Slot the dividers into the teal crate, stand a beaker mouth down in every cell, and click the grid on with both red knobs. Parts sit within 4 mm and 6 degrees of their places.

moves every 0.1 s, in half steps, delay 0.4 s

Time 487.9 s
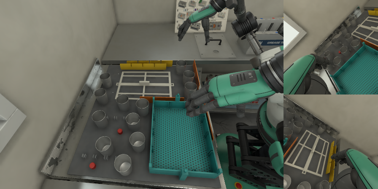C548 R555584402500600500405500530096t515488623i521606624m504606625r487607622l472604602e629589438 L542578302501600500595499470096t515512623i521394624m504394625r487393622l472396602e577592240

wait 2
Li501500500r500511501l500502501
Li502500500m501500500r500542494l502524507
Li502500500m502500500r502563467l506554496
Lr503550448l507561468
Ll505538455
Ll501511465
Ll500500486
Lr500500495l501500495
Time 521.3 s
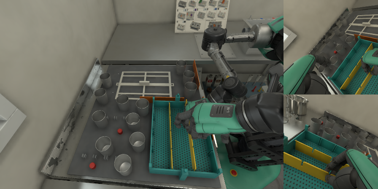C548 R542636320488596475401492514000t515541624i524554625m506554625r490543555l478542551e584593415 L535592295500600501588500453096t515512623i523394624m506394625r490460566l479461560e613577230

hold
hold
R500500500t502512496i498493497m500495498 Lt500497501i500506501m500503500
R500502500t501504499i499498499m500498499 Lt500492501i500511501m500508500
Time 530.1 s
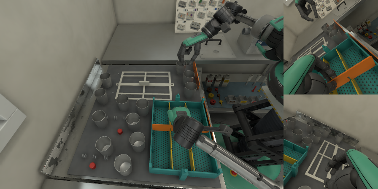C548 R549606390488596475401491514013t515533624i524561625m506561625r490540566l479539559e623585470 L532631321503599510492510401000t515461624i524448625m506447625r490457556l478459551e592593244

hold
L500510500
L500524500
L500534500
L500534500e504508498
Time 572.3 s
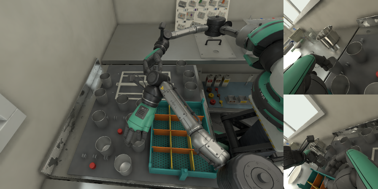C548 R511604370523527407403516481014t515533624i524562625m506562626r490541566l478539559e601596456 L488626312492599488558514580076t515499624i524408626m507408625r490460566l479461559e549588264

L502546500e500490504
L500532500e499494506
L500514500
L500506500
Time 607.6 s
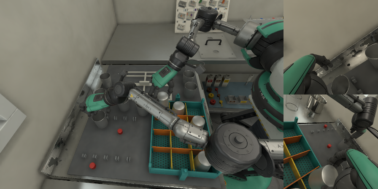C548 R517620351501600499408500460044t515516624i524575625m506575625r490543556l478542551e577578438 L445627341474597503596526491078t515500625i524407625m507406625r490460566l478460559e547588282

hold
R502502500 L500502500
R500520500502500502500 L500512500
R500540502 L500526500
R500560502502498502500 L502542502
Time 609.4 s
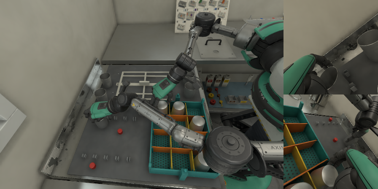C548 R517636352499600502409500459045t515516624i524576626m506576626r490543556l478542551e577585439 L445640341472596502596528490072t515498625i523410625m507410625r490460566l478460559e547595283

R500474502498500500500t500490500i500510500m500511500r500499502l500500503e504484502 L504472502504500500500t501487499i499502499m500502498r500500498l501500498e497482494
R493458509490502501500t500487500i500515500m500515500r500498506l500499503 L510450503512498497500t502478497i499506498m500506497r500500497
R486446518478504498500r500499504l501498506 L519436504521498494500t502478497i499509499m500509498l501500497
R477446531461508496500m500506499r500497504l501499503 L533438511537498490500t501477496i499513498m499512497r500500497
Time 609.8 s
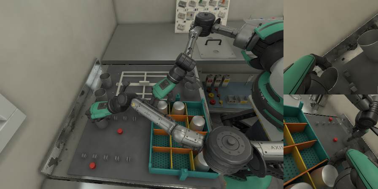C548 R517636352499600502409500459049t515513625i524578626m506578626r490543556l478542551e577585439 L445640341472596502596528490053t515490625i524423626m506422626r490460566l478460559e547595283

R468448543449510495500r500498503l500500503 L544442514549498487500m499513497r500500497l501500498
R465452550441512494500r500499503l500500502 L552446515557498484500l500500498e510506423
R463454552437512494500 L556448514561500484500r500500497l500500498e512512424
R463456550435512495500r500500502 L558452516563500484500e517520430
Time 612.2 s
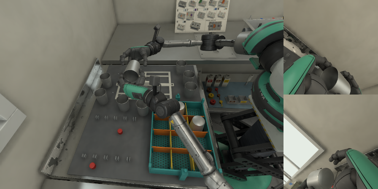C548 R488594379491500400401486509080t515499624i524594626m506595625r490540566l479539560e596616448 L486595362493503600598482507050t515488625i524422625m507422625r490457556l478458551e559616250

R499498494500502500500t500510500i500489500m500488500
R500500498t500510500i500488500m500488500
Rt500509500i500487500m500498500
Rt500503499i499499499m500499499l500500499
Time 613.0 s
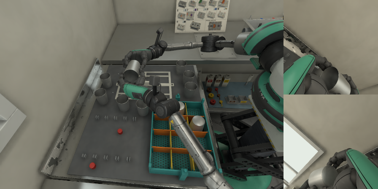C548 R488595375484497401402487516046t515515625i524575626m506575626r490540566l479539560e597618448 L486595362493503600598482507051t515488624i524423625m507423625r490457556l478458551e559616250

Rr500500497 Lt500501500i500498500m500498500
Rr500500497l501501498 Lt500501500i500497500m500497500
Rr500500497l500500498 Lt500502500i500497500m500497500
R501498512 L499498490t500507500i500491500m500491500r500502504l500501503
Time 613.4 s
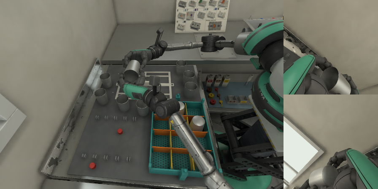C548 R488595374484497401402487516044t515517624i524576625m506576625r490540563l479539557e597618448 L485595362493503600598482507052t515490624i524422625m507422625r490457556l478458551e559616250

R505498530t502522495i498489498r500501497l500500498 L495498470t500509500i500489500m500489500
R511500533502500502500 L494498462t500505500r500502507l501502506
R516502516508498501500 L497498472t500501500l501501503
R527506485518494500500r499501499l500501499 L500496482498500500500
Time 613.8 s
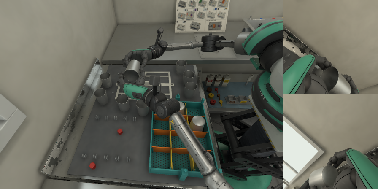C548 R489594374484498401402487516044t515516624i524575625m506575625r490540560l479540554e597618448 L486595362493503600598482507058t515492624i524419625m507419625r490457556l478458551e559616250

R542510459532492501500 L498492480t500499500r500500502l500500502
R560516436545490503500 L497488472r500500502e506480477
R572516416553488505500t502522496r500501499l500501499 L497484468e507478475
R580520401557486502500 L495482468t501492501r500500502l500500502e508478477
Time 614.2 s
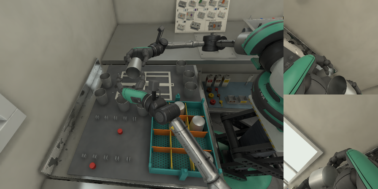C548 R490595379485500401402486515044t515516624i524575625m506575625r491541557l479540552e600618450 L485595357493503600598482508075t515499625i524409625m507409625r490459562l479461556e561615246

R577520404559486502500 L495482470
R575522406559486502500t499522496r500501500 L497480468
R575522406559486504500 L497480468
R575522404559488504500 L497480468t500501500
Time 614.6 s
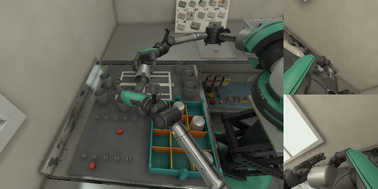C548 R501599368491526404402482505044t517516624i524575625m506575625r490542556l478542551e602606455 L484593351493504600598482507078t515502624i524409625m507408625r490459565l478461558e562611242

R575520404559488504500 L497480468
R574520402559488504500 L499478468
R574522402559488504500e407448419 L497480466
R576524402559488504500e405436397 L497480468
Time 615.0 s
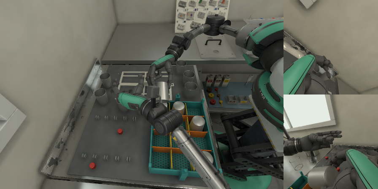C548 R517605350498562421403481488044t515516624i524574625m506575625r490543556l478542551e597594455 L483589345493504600598482508074t515497625i524409625m507408625r490459566l478461559e564607238

R577524404559488504500e411430374 L497480466
R573528408557488502500e423434361 L499480468
R566530415551488503500e442444361 L497480468
R551532432538490502500e464458381 L500486476
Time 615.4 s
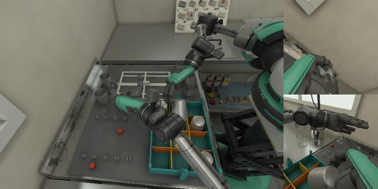C548 R532610332500588452405486473044t515516624i524574625m506575625r490543556l478542551e581586443 L483585339493504600598482508074t515498625i524409625m507408625r490459566l478461559e566604234

R534526456524494502500e480480420 L498488482
R516516480512498501500e492492459 L499490492
R508508495
hold
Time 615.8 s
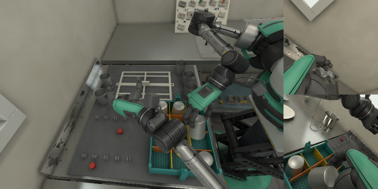C548 R546616315500599489408496462044t515516624i524574625m506575625r490543556l478542551e565573417 L482581333493504600598482508074t515498625i524409625m507408625r490459566l478461559e568602231

hold
hold
R500500498504500500500
R498504498510500499500
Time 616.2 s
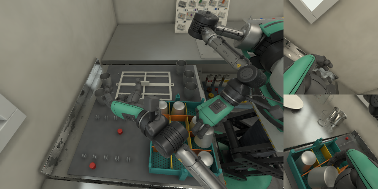C548 R551620309500600501409500460044t515516624i524574625m506575625r490543556l478542551e563570405 L482579330493504600598482508074t515498625i524409625m507408625r490459566l478461559e569601230

R498508496518500500500
R497514494520500500500
R497528494518500500500
R498544496514500499500
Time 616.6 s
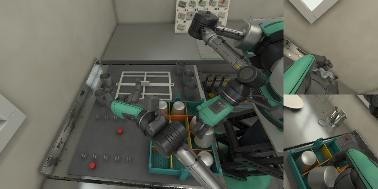C548 R550621309500600502408501460044t515516624i524574625m506575625r490543556l478542551e563570405 L482580330493504600598482508074t515498625i524409625m507408625r490459566l478461559e569601230

R500556498
R500560500
R500546502e496516498
R502528500e498506500
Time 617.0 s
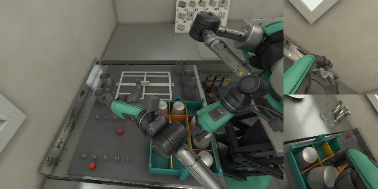C548 R550625309500599515409506460044t515516624i524574625m506575625r490543556l478542551e562569398 L482580330493504600598482508074t515498625i524409625m507408625r490459566l478461559e569601230

hold
hold
R500500500
hold
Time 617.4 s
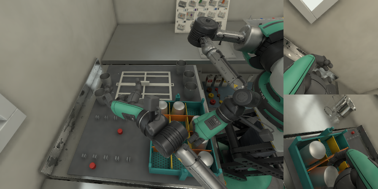C548 R550635309501599517409507460044t515516624i524574625m506575625r490543556l478542551e561573396 L482580330493504600598482508074t515498625i524409625m507408625r490459566l478461559e569601230

hold
hold
Rt501517498i499492499m500491498
R500500500t500506500i500497500m500497500
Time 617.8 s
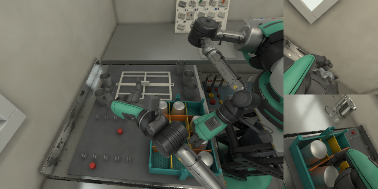C548 R550636309500599516409507460044t515516624i524574625m506575625r490543556l478542551e561574396 L482579330493504600598482508074t515498625i524409625m507408625r490459566l478461559e569601230

Rt500499500i500501500m500501500
Ri500502500m500501500
Rt500499500i500502500m500502500
Rt500499500i500503500m500502500 L500500498
R500488502t500495500i500506500m500506500r500499501l500499501 L501500492
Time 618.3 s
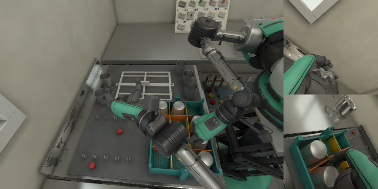C548 R550636309500599516409507460045t514514625i524575626m506575626r490543556l478542551e561574396 L482580330493504600598482508074t515498625i524409625m507408625r490459566l478461559e569601230

R496476504500504502500t500490500i500511500m500511500r500500503l500500503 L500502484
R484462516500512502500t500487500i499515500m500515500r500499504l500499504 L501502470502500498500
R467460530498524500500m501512500r500497504l501497504 L502506458
R443466548498538500500r500498505l501498505 L501506450500502496500
R426476562498548502500r500499505e507488527 L501506450
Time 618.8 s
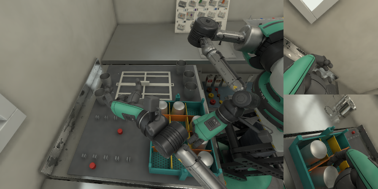C548 R550636309501599517409507460052t515512625i524579626m506579626r490543556l478542551e561573396 L482580330493504600598482508074t515498625i524409625m507408625r490459566l478461559e569601230

R417484571496556502500e507490531 L499508448500502496500
R413486575496558504500r500500502l500500502 L499508448
R413488575496558504500 L501506448502502496500
R413488575497558506500r500500501 L501506448e522498484
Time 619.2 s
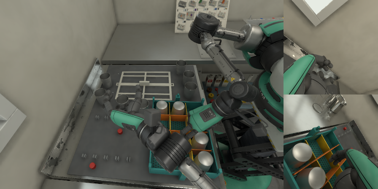C548 R543629314502599515404506474079t515499625i523593626m506594626r490540562l479539556e562571399 L482581322493503600598480507074t515498625i524409625m507408625r490459566l478461559e573602226

R415488575495560507500t501501500 L500506446500502496500
R415488575495558507500 L501506448500502496500
R415490575495558509500 L501506448
R417490575495556509500e498504496 L501508448500502498500
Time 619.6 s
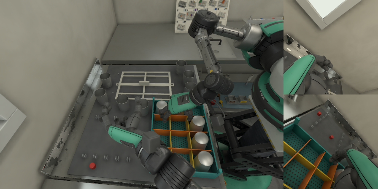C548 R526626329505599511401504513080t514499625i523594626m507594626r490540565l478539559e563570405 L482582312495503600597478506074t515498625i524409625m507408625r490459566l478461559e577603223

R425494568495552509500e497500490 L501506450500502496500
R435498557495546509500 L501506454
R456508539497532506500 L500504464502502498500
R474510523498518504500 L500502476
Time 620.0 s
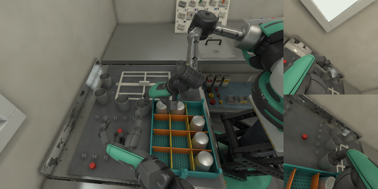C548 R509624343505600505414501552079t515500625i523594626m507594626r490540566l478539560e563572407 L482583301496503600597476505074t515498625i524409625m507408625r490459566l478461559e582602220

R489508509 L501500488
L502500496
hold
hold
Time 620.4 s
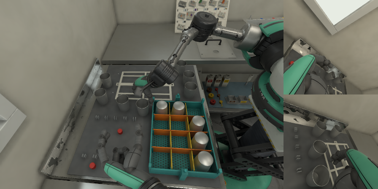C548 R496624355501600500435500576079t515500625i523594626m507594626r490540566l478539560e562573406 L483585292497503600596474504074t515498625i524409625m507408625r490459566l478461559e585603218

hold
R502512500t500501500
R502526500t500509501i500496501m500496500r500500499l501500499
R502546500t500502500i500499500m500499500r499500500l501500500
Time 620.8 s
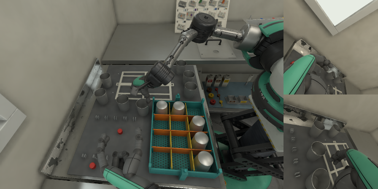C548 R494625356500600500437500578079t515500625i523594626m507594626r490540566l478539560e562574405 L483585290497502600596474503074t515498625i524409625m507408625r490459566l478461559e585603218

R502552500t500509500i500496500m500495499r500500499l500500499
R502548500t500497499i500501499m500500499r500500501l500500501
R500532500i500501500
R500516500
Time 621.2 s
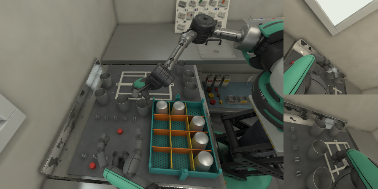C548 R494628356500600500437500577073t515504625i523592626m507592626r490540566l479539559e562575405 L483585290497502600596474503074t515498625i524409625m507408625r490459566l478461559e585603218

hold
Rm500500501l500500499
hold
hold
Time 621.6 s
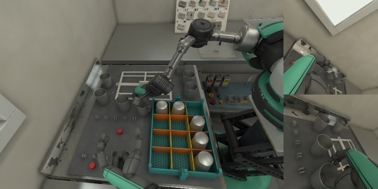C548 R494637356500600500437500577074t515503624i523592626m507592625r490540566l479539560e561579405 L483585290497502600596474503074t515498625i524409625m507408625r490459566l478461559e585603218

R502500500t500507501i500497500m500494500 Lt500503500i499497500m500497500
R500502500t500513501i500491500m500489500
Rt500512500i500490500m500488500 Lt500502500i500498500
Rt500509500i500490500m500488500
Rt500497500i500490500m500498500
R502496500i500489499m500501499
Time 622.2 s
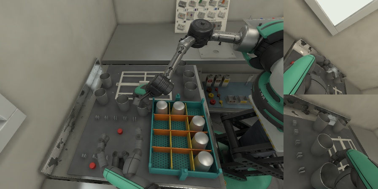C548 R495637356500600500437499577069t515505625i523590626m507589626r490540566l478539559e561580406 L483585290497502600596474503078t515500625i524407625m507407625r490459566l478461559e585603218

R502486500t500502499i500500499m500497499e502486500
R500472500498500500500t501515498i500499499m500493498r500500498l500500498 L500500502500500498500
R498454498490500501500t501525497i499497499m499489498r500500497l501500497 L501502506500500496500
R498446496480502500500i499491499m499489498r500500497 L499508512499502492500
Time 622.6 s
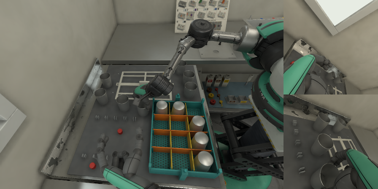C548 R494637356500600500437499577054t515511625i523579626m507580626r490540566l478539559e561580405 L483585290497502600596474503080t515501625i524406625m507406625r490459566l478461559e585603218

R493448495464502502500t501522497i499489499m500486498r500500497l501501497 L498516522499504486500
R489456491450502503500i499488499m500486497r500500497 L499522528500504480500
R487462489440502504500r500500497l500500498 L499524532500504478500
R487466489438502504500t501522496r500500497l500500498e520520560 L498526534500504476500
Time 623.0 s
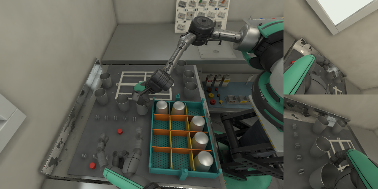C548 R494631355500600496437503578051t516513624i524579625m506580625r490540564l479539557e561577406 L482585291498503600596472503080t515501625i524406625m507406625r490459566l478461559e585603218

R487468487436502505500e522524558 L498526534500504476500
R487470487436502505500r500501497l500501498 L498526534500504476500
R489470487436502503500 L498528534500504476500
R487472487436504503500 L498526534500506476500
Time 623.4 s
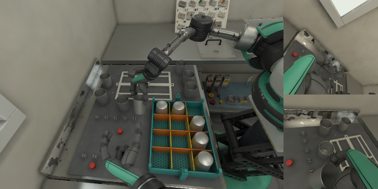C548 R492622352498593463438528573051t515513625i524578626m506579625r490540561l479540554e564578416 L482590296501503600591459500080t515501625i524406625m507406625r490459566l478461559e582603220

R486472485436504505500t501523496i499490498r500501499l500501499 L499526534500506476500
R486474483436502505500 L499526534500504476500
R488472483438502504500e519548524 L498528534500504476500
R488474481438502504500r499501499e518548518 L498526534500504476500
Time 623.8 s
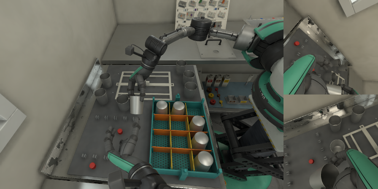C548 R489615348495568427438555556051t515512624i524578626m506578625r490541558l478541552e568584426 L482596303504502600583444498080t515501625i524406625m507406625r490459566l478461559e577603223

R488478477444502504500 L498524536498504478500
R489482475452502503500 L500518536498504482500
R493488475468502501500 L501512530499502488500
R496492480482502502500 L502506522
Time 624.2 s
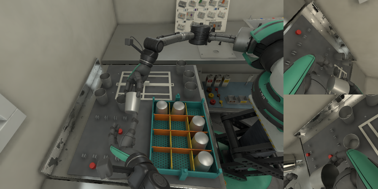C548 R486609343492531405437572529051t515512624i523578625m506579625r490542557l478542551e572594432 L481601310508501600572431495080t515501625i524406625m507406625r490459566l478461559e573604227

R499496488 L503502512500500498500
L503500506
hold
hold
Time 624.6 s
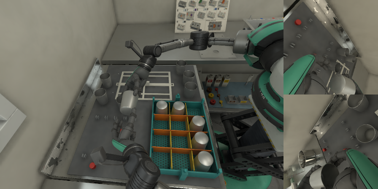C548 R484605339491504400437577509051t515513624i523578625m506579625r490542556l478542551e574603433 L481605316510501599564424494080t515501625i524406625m507406625r490459566l478461559e568605232

hold
L499492514496506500500t500495500i500505500m500506500
L499486526490512501500t500489500i500511500m500511500e476482523
L501486528t500489500i500512500m500512500
L502494518t500489500i500512500m500512500
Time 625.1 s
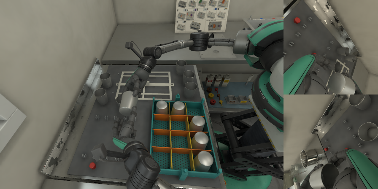C548 R484604338490501400436577507051t515513624i523578625m506579625r490542556l478542551e574604432 L481605318510501599563423494080t515501625i524406625m507406625r490459566l478461559e568605232

Lt500490500i500512500m500512500
Lt500490500i500512500m500512500
Lt500491500i499500500m500498500
Lt500494499i499502499m499503499r500500499
